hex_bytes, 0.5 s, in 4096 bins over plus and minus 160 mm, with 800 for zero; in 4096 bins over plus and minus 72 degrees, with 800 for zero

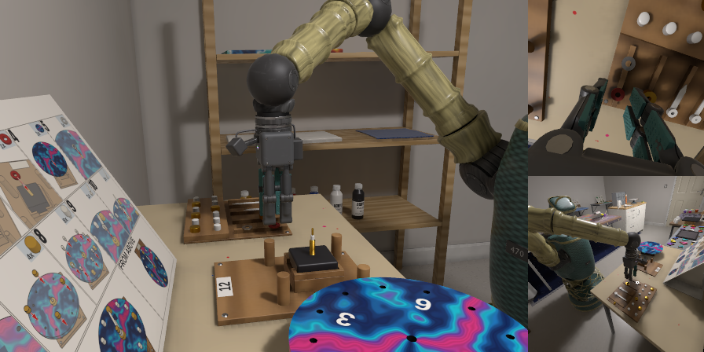R 15 239 679, 0 100 1, -15 -1 99, 36. Camera 284, -1 25 97, 100 2 0

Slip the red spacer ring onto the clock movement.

8148258C4800800800BAB
